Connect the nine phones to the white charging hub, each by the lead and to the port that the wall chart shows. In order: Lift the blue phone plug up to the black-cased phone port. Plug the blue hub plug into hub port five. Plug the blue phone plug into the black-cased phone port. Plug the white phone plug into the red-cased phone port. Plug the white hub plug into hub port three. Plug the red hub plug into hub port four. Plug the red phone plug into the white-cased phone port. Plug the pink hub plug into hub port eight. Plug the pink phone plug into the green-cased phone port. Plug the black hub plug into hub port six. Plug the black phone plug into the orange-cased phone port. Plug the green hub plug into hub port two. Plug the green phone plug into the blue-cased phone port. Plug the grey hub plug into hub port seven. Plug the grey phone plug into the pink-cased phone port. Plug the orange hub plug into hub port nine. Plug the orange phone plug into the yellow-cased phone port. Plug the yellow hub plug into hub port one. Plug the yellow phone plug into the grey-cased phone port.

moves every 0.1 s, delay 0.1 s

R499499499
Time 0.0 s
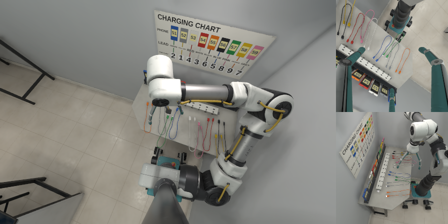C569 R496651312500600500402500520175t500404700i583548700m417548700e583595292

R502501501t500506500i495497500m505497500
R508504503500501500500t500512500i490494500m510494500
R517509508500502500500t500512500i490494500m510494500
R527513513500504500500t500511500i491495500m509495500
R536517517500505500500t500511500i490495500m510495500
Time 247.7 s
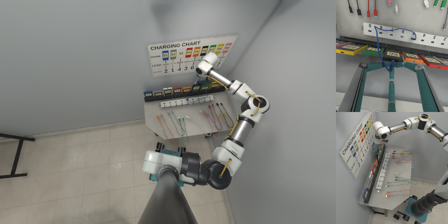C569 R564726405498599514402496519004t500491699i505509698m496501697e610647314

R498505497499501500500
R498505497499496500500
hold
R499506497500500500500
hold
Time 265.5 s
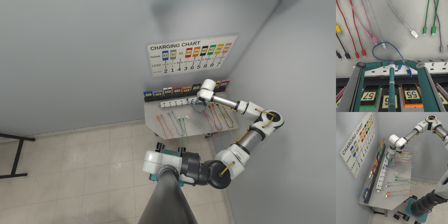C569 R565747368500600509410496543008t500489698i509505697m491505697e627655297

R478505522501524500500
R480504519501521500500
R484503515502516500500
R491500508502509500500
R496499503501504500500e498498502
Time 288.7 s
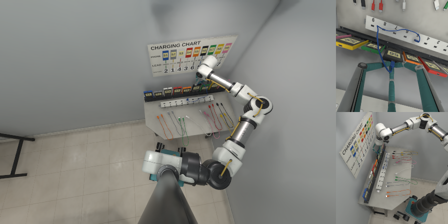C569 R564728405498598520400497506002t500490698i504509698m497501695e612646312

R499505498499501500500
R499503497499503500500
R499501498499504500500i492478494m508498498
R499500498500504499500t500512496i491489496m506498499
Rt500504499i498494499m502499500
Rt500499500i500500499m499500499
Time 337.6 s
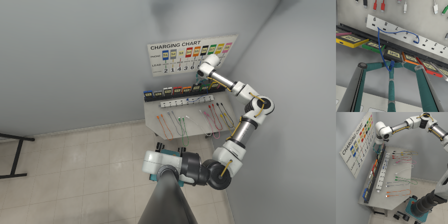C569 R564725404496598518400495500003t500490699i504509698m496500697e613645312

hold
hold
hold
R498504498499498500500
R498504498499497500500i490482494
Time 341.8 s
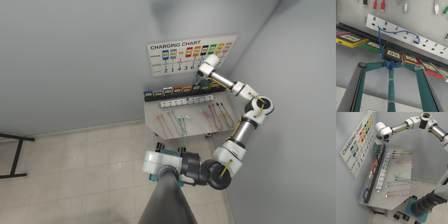C569 R564725405496598518400496500003t500489699i504508698m496499697e612645312

Rt500518493i488478492m514495494
hold
R498507498
R498508497t500519493i487477491m515495493
R499509497
R499510497
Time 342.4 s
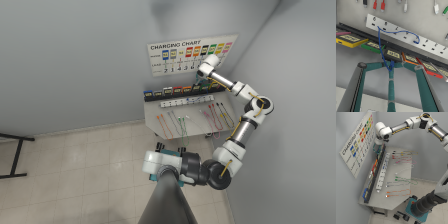C569 R564726405496598518400496500002t500489698i503508698m497499696e613645312

hold
hold
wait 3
Ri488476491m513496495
R499508497
hold
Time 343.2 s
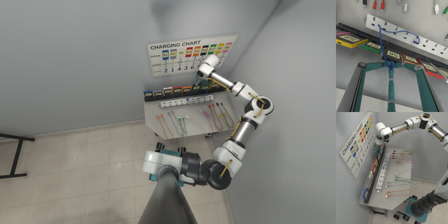C569 R564726404496598518400495500002t500489698i503508698m497499696e613645312

R499508496
hold
hold
R499508497i489476492m512497496
R499506497
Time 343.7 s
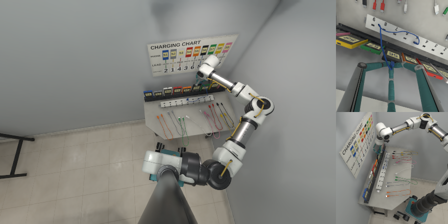C569 R564727404496598518400495500002t500489698i503508697m497499696e613646311

R499506496
hold
hold
R499506497
hold
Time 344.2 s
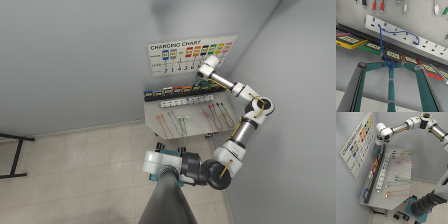C569 R564727403496598518400495500002t500489698i503508698m497499696e613646311

Ri490475491
R499506497
R499506496
hold
hold
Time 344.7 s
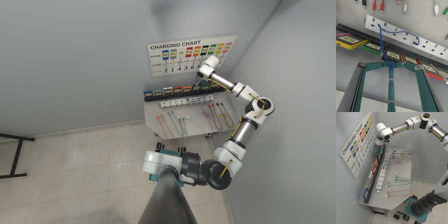C569 R564727403496598518400495500002t500489698i503508698m497499696e614646311

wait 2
R499504499t500521492i488473490m514496495
R499502500t500522491i486472489m516495494
R498500501
R498500501t500517494i485485492m511496496
R499500501t500506498i496493498m503499499
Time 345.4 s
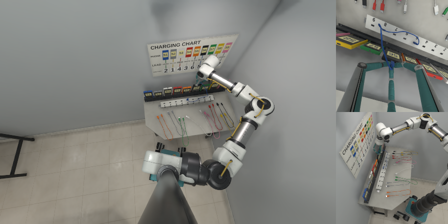C569 R564727403496598518400495500001t500490698i503508698m498499696e613646311

R499499499t500494501i507503501m492505502
Rt500489501i513504501m487509502e500497499
Rt500491501i513502501m487509503
Ri511501501m492506502
Ri504500501
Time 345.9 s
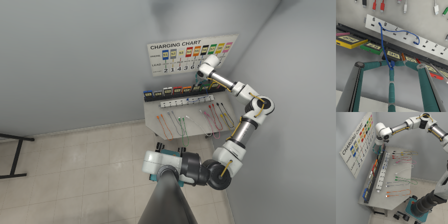C569 R564726403495598517400495500020t500482699i513510699m487507698e613644311

R498496499
R498492499m499501500
R499487499
R499484499
R499481500
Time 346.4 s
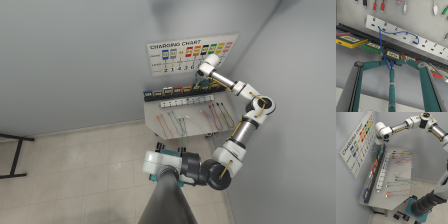C569 R564724403495598518400495500026t500481699i517510700m484509699e612643311

R498477501
R498469502
R498463501
R498462500e498483498
R498466499
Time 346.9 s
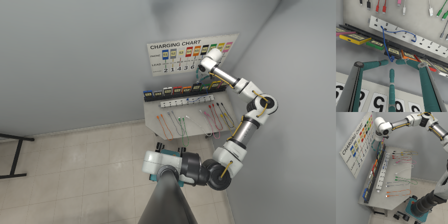C569 R564712404495598518400495500026t500481699i517510700m483510699e612637310

R498477499
hold
hold
hold
hold
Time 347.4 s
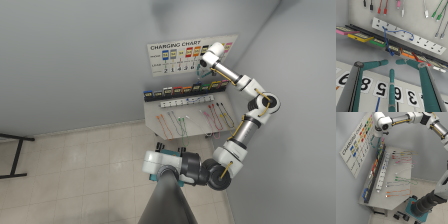C569 R563706404495598518400495500026t500481699i517510700m483510699e611635310

R501499490
R504500480t500510497i486492495m513492496
R508501465t500501500i498499500m501499500
R511502452t500505499i492495498m507496498e534501467
R513503441t500518494i478487490m522487490e539502459
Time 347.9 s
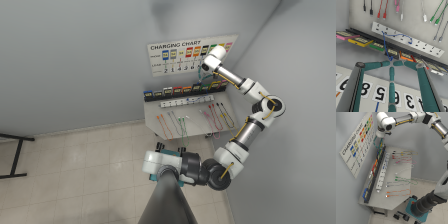C569 R566706394496598518400496500014t500485698i510506698m489506698e619635303

R515504436t500501500i498499500m502499500e540501453
R514507438t500492503i510506504m491506504
R512512445499501500500
R508523457498501500500
R506535469497502501500
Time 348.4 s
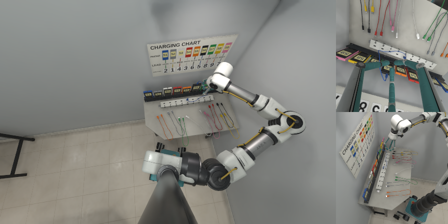C569 R572710372496598519400495501017t500485699i513507699m487507699e631637289

R503545479497503501500
R502551484497503500500e507521493
R501551487497503500500e504519497
R501550488497503500500
R501550489497503500500
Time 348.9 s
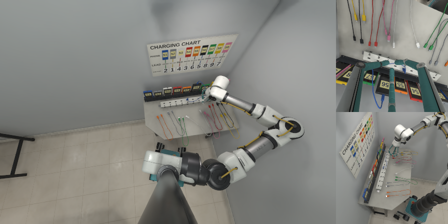C569 R573732363496599514400495505019t500484699i514508699m486508699e635646284

R501552488497503500500
R501551488498503500500
R501547489498503500500
R501537491e501516498
R500527493499502500500e500509500
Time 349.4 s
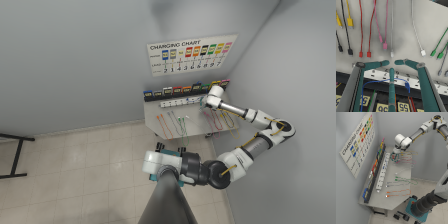C569 R574752359496599510401495510019t500484699i514508699m486508699e635654284

R500514496
hold
hold
hold
hold
R499507500500497500500
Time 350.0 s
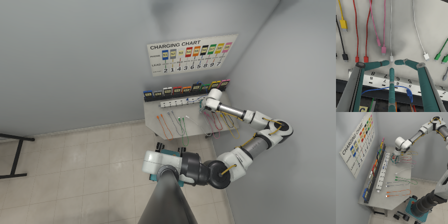C569 R575757357496599510401495511019t500484699i514508699m486508699e635656285

R499516500500495500500
R500524499500493500500
R500526499500493500500
R500521499500495500500
R499515499
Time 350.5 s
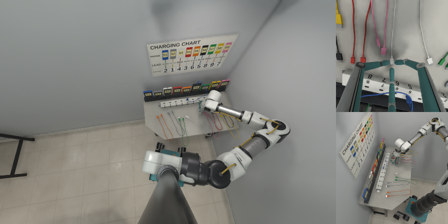C569 R575764357495599509400495504019t500484699i514508699m486508699e635660285

R499509499
R499505499
R499503499
hold
R499501499m501500500
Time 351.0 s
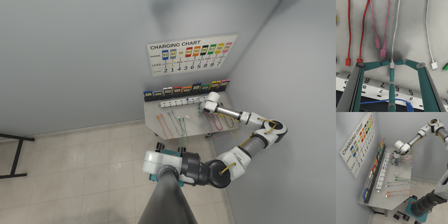C569 R575769358495599509400495502019t500484699i514508699m486508699e634662286

Rt500502500i498499500m500501500
Rt500504500i496498500
hold
Rt500504500i501500500
Rt500502499i496498498m505497498
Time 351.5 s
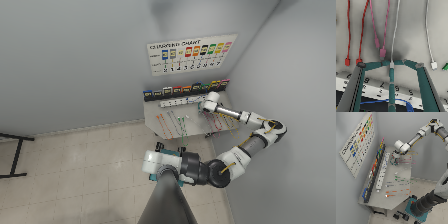C569 R575769358495599509400495502017t500487699i512507699m485509699e634662286

Rt500506498i491494497m510494497
Rt500507497i488492496m513492496
Ri489493496m511493496
R499500498m510494497
R499497498t500507498m509496498
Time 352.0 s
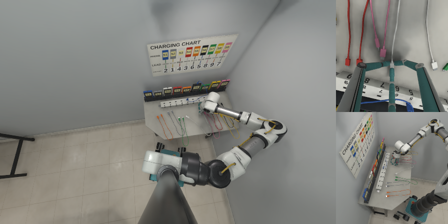C569 R575769358495599510400495502012t500488698i510506699m488507698e634662286

R499492498t500508498m508496498
R499482499
R499475500i490492496
R499479500
R499488499
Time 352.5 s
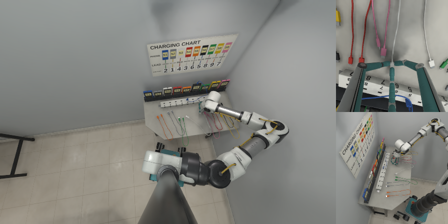C569 R575764357495599509400495502011t500489699i510507699m489506698e635660285

Rt500508497i490491496
hold
hold
R495491499t500507498i492491496m506497498
R489482499t500506498m505497499e500491501
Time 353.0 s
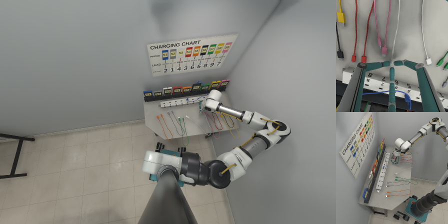C569 R575761357495599509400495502011t500489698i510506699m489506698e635659285

R480469499i493491496m504498499e497485506
R472461500501502500500t500506498m503498499
R462459501503505501500i493492497
R454463502505508501500t500506498
R448469502506511501500t500503499i496495498m499500500
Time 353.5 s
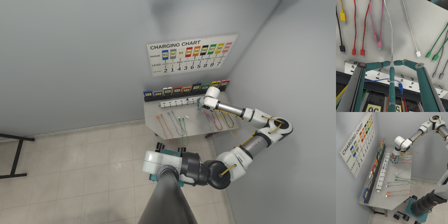C569 R567750358495599511400494504011t500488699i511506699m490506698e633654288

R446475503507513502500e484494523
R444477503507514503500t500504498i494494497
R443478504508514503500
R444478506508514503500
R448480510507513503500
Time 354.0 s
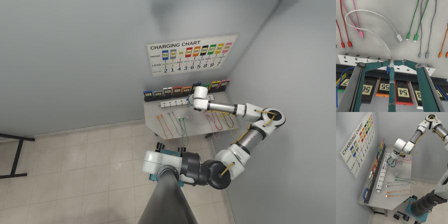C569 R544739360495597522403490522012t500488698i511505699m489506698e625651299

R459484519503510503500
R469489527499506502500e473493526
R479493537496503501500
R483495543495501499500
R486496544494500499500
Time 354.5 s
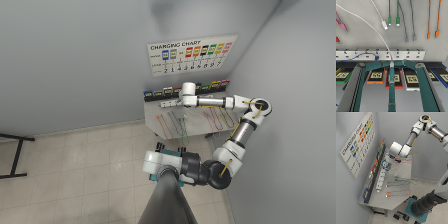C569 R527732371496597525407487535012t500488698i510505699m489506698e610649314

R487496541494499499500
R490497533
R493497524497500499500
R496498513
hold
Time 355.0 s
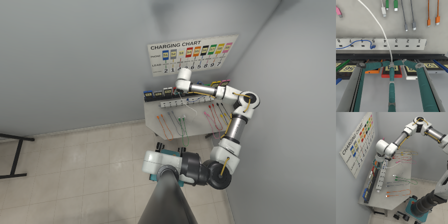C569 R524732385497598518407491535012t500488698i510505699m489506698e601649320

R498499500
hold
hold
R499499499
hold
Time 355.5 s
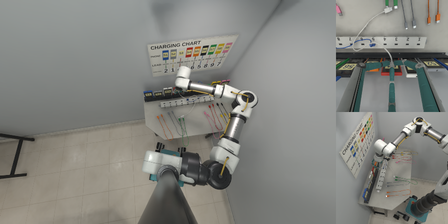C569 R523732386497598517407491535012t500488698i510505699m489506698e599649321

hold
hold
R498499504t500503499i496496498m499500500
R497498509t500503500
R497498513t500504499
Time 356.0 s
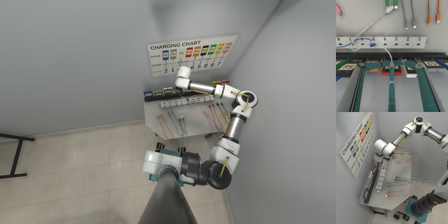C569 R523732387497598517407491535012t500487698i511506699m488506698e598649321

R497498513
R497496510501500500500
R498494507503500500500
R498492504506500501500m503499499
R499492503508500501500e511496494
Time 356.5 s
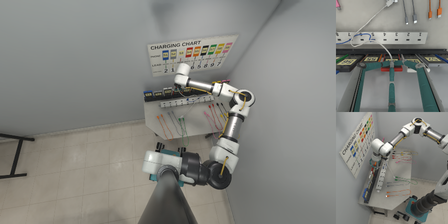C569 R522731392497598518407491535013t500488699i511506699m488506698e596649322

R498492502510500502500
R498493503512500502500
R498494502513500502500
R499495502514500502500
R499497502515500502500
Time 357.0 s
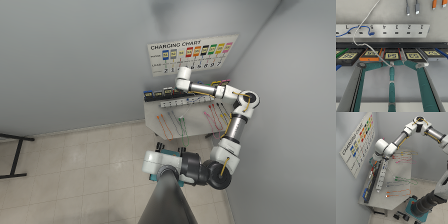C569 R522727395495594534407483533011t500488698i511506699m491505698e603649319

R498497502517500502500
R498499499518500503500t500503500i496498499
R499500496518500503500
R499500496513500503500
hold
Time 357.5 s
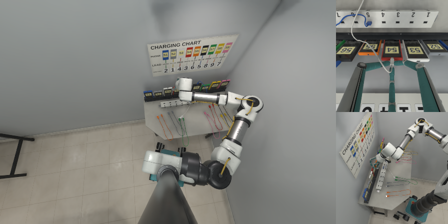C569 R522726396491582556408472527011t500488699i510507699m491505698e609656314

R498499500503500500500
hold
hold
hold
R499498495t500505498i494496498m502499499
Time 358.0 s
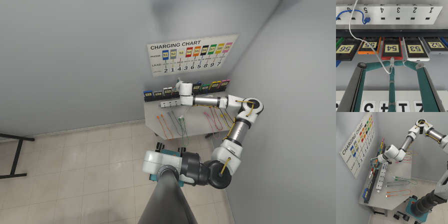C569 R522726397491580560408470526011t500488699i510507699m491505698e610656314

R500496492t500507498i492494497m505497499
R500492491i491494497m505497499e505494496
R500488494499500500500t500507498i492493497e504488497
R499488499493500499500t500508497i491491496m504498498e495481504
R499491503485500497500t500510497i489490496m506497498
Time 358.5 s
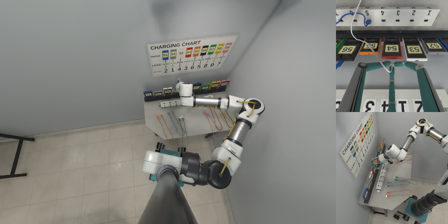C569 R522724394491580559408470526006t500489699i508508699m494503697e610654314

R497493509477500496500t500512496i487489494m508496497
R496495513473500496500t500512496i486488494m508495497
R495496513476500497500t500514495i484486492m510494495
R495497511481500497500t500515494i482485491m512493494
R497498505489500498500t500516494i482484491m513493494
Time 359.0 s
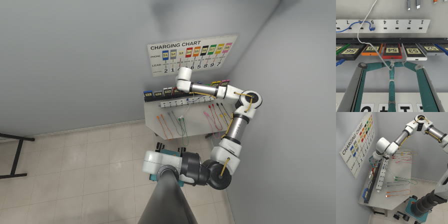C569 R522723397495594533407483533004t500490699i506509699m496502696e600645320

hold
hold
hold
hold
R500499500496497501500i486483492m512494495
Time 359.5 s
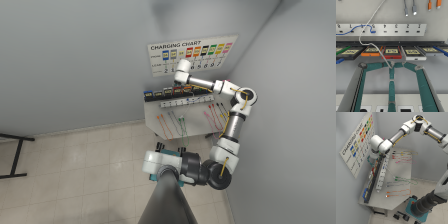C569 R522723397496597524407488535003t500490698i504509698m496501696e596644322

R501500500493494502500
R503500501490492503500t500514495i488483493m511495496
R503501501490491503500
R503500501490491504500m510496496
R502501500491491504500
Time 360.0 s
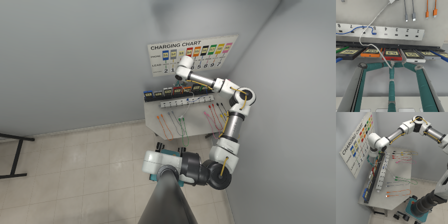C569 R523724397492599514405488528003t500490698i505509699m496501696e594645323

R501501500494494503500t500514495i488484493m509496496
R500502500497497501500
R499502500i489483493
Rt500513495
hold
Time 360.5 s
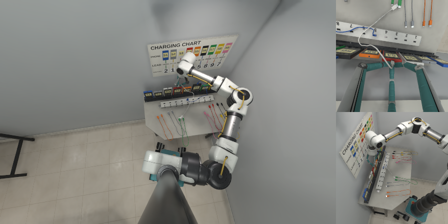C569 R523725397487599505403487521003t500490699i505509699m496501696e593647324

hold
hold
R497499500500495497500
R496499501500490495500
R496500501500490495500
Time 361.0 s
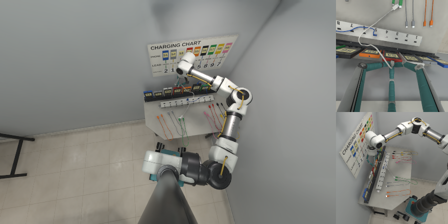C569 R523725397489599504402489517003t500490699i505508699m496501696e590647325

R497501500
R498501499
R498501499
R498501500
R498501500i489482493m508496497
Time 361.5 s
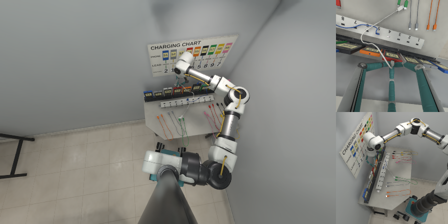C569 R523726398492600504401491512003t500490699i505508699m496501696e589647325

hold
R499501499
hold
hold
hold
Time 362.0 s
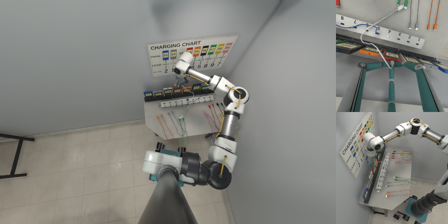C569 R523726398492600504401491512003t500489699i505508699m496501696e589648326

R498499499501498498500
R498499499501496495500
R497499498501498493500
R497499498501501493500e488491504
R497499498501500493500
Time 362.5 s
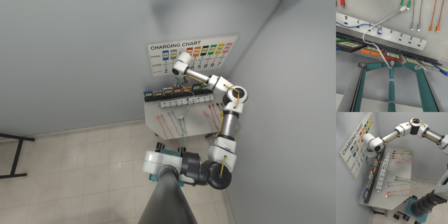C569 R523726398497600504401496509003t500489699i505508699m496501696e587647326

R497500499501498494500
R497500499501499496500i490482493m508497497
R498501499501502498500
R498501498500501499500
R498501499500498499500
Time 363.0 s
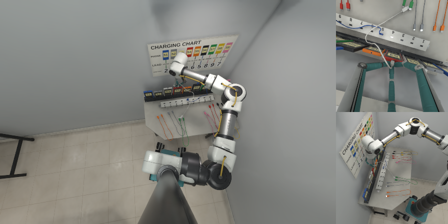C569 R522726398503600506401503510003t500489699i506508699m496501696e584643327

R498501499
R498501499500500500500
hold
hold
hold
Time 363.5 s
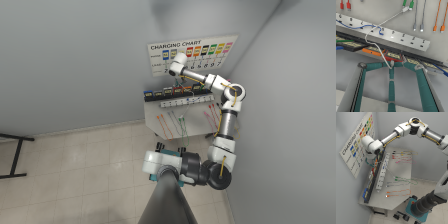C569 R522726398503600506400503509003t500489699i506508699m496501696e583644327

R498501498500502500500
R497501498500503500500i490481493
R497501498500504500500
R496500499500503500500
R497500499500500500500
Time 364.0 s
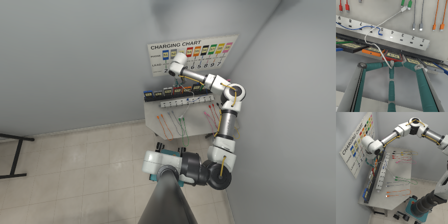C569 R522726397504600506401503512003t500489699i506507699m497501696e583644328

R497500499500497500500
R498500499500499501500
R499500499499502503500
R500501499499501504500
R500501499499498504500
